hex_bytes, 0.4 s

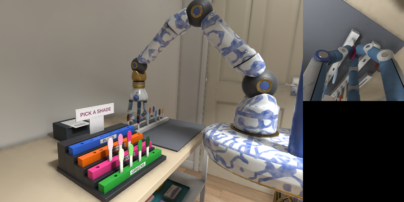R -58 242 848, -1 100 0, -84 -1 54, 7, tips 0 -10 147, 11 7 147, -10 6 147. Base. Camera 325, 0 18 98, 100 -3 0

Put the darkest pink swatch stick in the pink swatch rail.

8017FC779800800800FFF8008B578670F76B7518DB77574C800800800
